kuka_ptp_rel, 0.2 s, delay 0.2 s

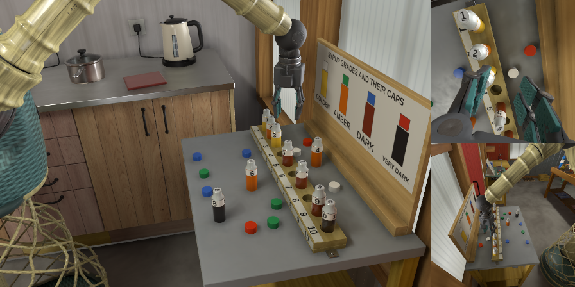R joints 134 8 -8 82 0 -51 -48, 852 -381 1006, -1 0 -100, 60 -80 -1, 50. Torso joints 636. Base. Camera 126 -1179 1497, 44 76 -49, 84 -53 -7

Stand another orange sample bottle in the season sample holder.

PTP_REL {A1 -1.04, A2 2.42, A3 -0.90, A4 -2.94, A5 -0.75, A6 -1.47, A7 -1.98}
SET_torso({t1 -1.3})
